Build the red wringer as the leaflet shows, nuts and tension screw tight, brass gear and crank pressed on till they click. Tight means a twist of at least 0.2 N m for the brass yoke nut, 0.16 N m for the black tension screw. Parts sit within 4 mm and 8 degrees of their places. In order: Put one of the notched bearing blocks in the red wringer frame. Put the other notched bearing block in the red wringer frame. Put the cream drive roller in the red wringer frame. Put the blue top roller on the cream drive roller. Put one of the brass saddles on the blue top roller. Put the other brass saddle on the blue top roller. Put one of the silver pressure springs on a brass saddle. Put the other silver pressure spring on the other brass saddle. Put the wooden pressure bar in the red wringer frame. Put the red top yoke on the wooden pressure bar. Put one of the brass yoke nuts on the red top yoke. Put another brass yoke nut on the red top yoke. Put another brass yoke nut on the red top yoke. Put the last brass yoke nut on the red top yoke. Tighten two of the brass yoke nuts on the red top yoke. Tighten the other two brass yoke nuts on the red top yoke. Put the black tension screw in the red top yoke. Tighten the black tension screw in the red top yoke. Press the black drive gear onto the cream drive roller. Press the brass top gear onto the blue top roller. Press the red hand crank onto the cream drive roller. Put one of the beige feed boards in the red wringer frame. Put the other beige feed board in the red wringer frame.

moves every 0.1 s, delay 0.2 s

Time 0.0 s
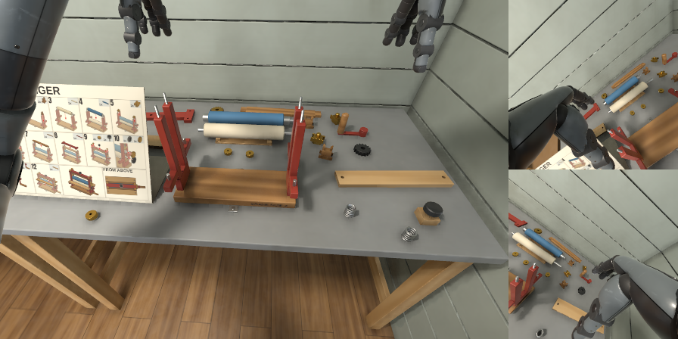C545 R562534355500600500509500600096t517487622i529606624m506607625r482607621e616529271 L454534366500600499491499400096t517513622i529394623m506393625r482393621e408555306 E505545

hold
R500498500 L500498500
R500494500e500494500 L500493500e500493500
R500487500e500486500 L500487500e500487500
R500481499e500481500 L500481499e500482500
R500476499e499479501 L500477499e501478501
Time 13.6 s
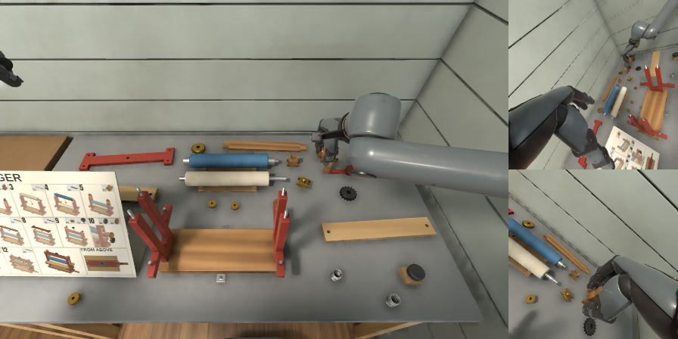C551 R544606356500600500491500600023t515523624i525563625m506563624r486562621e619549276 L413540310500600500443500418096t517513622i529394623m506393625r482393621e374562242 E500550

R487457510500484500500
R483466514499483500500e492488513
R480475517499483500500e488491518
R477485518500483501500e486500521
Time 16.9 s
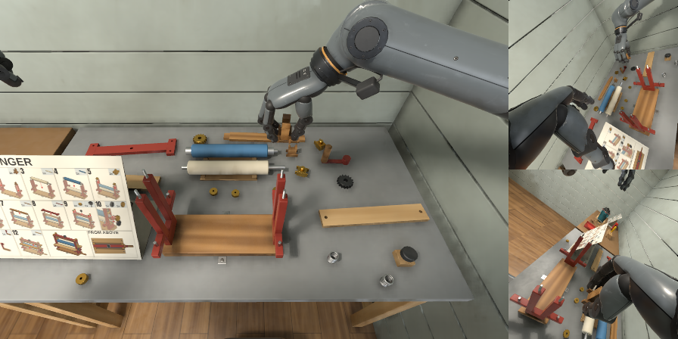C551 R515583342499600499400499507023t515523624i525563625m506563624r486562621e610545289 L413540310500600499443500418096t517513622i529394623m506393625r482393621e374561241 E500550

B483500500
Rt502514497m500495498
hold
hold
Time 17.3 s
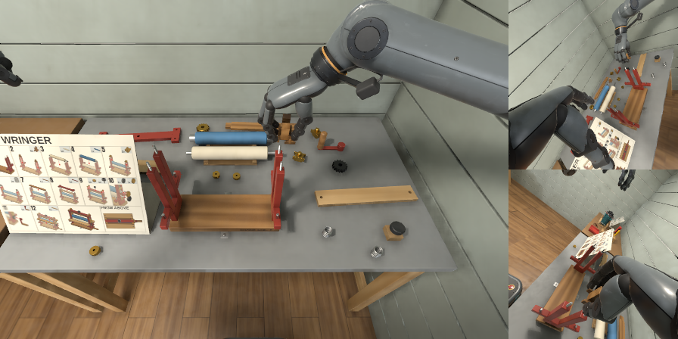C550 R515582342499600500400499508023t515523624i525563625m506563624r486562621e610545291 L413540310500600500443500418096t517513622i529394623m506393625r482393621e374562243 E500551

hold
hold
hold
hold
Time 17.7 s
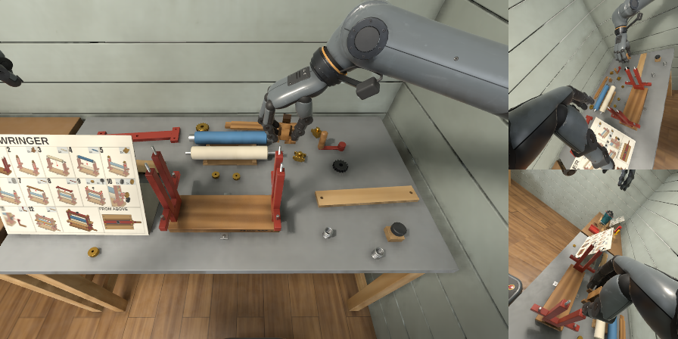C551 R515583342499600499400499507023t516523624i525563625m506563624r486562621e610545289 L413540310500600500443500418096t517513622i529394623m506393625r482393621e374561241 E500550

hold
hold
R500506499500499500500
R500513499500497500500
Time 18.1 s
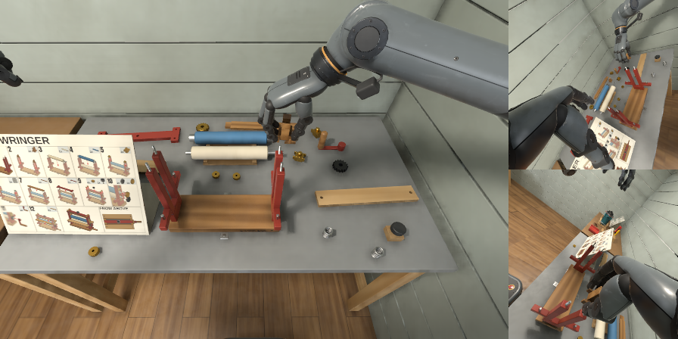C551 R515583342499600499400499507023t516523624i525563625m506563624r486562621e610545289 L413540310500600500443500418096t517513622i529394623m506393625r482393621e374561242 E500550

R500519500500496500500
R500524501500495500500
R501526501501495500500
R500525500501495500500
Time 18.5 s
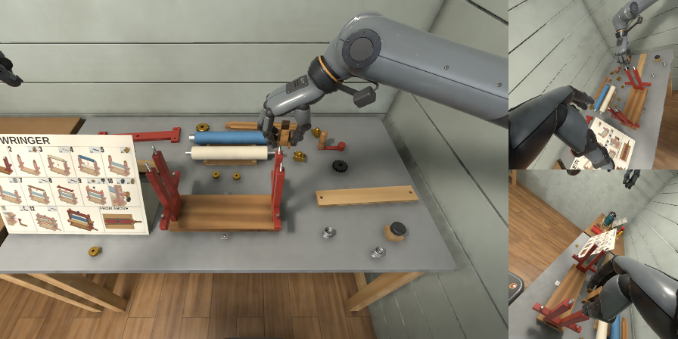C551 R515589342499600499400499503023t516523624i525563625m506563624r486562621e609549290 L413540310500600500443500418096t517513622i529394623m506393625r482393621e374561242 E500550

R500519499500496500500t500515496
R500513499500497500500
R500507500
hold
